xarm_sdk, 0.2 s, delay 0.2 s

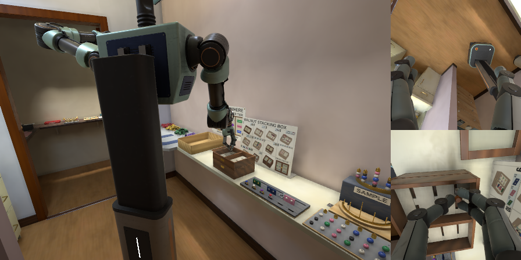R 580 -225 127, 9 -10 -99, 74 -66 13, 3, tips 0 -10 145, 12 11 147, -12 10 146. L 386 489 612, 0 0 -100, 0 -100 0, 126, tips 0 75 145, 12 -74 147, -12 -74 147. Base. Camera -590 -383 569, 91 31 -26, 31 -95 -5
right.set_servo_cartesian([580.1, -225.4, 127.2, 172.4, 0.7, 48.3])
right.set_gripper_position(19)
right.move_thumb(0.0, -9.9, 145.5)
right.move_index(11.5, 10.6, 146.5)
right.move_middle(-11.5, 9.6, 146.4)
left.set_servo_cartesian([385.8, 489.4, 611.6, 179.9, 0.1, 0.0])
left.set_gripper_position(850)
left.move_thumb(0.0, 75.1, 145.4)
left.move_index(11.5, -74.1, 146.5)
left.move_middle(-11.5, -74.1, 146.5)
base.move(0.0, 0.0, 0.0)

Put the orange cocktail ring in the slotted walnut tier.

right.set_servo_cartesian([580.0, -226.3, 115.4, 172.2, 0.4, 48.3])
right.set_gripper_position(0)
right.move_thumb(0.0, -3.9, 142.8)
right.move_index(11.5, 5.7, 144.9)
right.move_middle(-11.5, 5.3, 144.9)
left.set_servo_cartesian([385.2, 488.9, 612.0, 179.9, 0.1, 0.0])
base.move(0.1, -0.1, 0.0)
